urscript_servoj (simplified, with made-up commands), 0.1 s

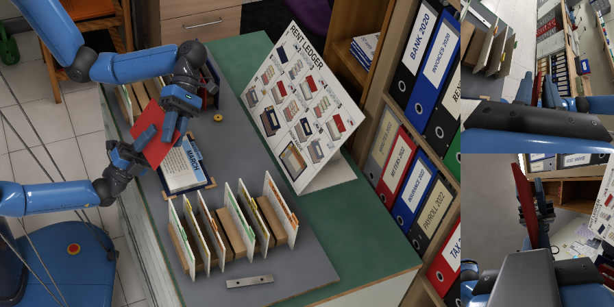R joints -28 -11 78 2 70 79, 434 -32 227, 61 30 73, 72 18 -67, 8. L joints -14 19 97 66 -100 162, 479 -88 261, -19 -88 -44, -72 -18 67, 22. Torso joints 803. Base. Camera 552 -1041 1309, 5 66 -75, 100 -2 5
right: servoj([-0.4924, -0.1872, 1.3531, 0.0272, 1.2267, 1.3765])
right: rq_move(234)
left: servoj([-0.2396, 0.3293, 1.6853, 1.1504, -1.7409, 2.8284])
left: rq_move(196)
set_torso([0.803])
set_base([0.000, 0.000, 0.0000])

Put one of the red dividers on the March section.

right: servoj([-0.4961, -0.1926, 1.3419, 0.0309, 1.2375, 1.3739])
right: rq_move(254)
left: servoj([-0.2322, 0.3426, 1.6820, 1.1507, -1.7522, 2.8329])
set_base([0.000, 0.000, 0.0002])
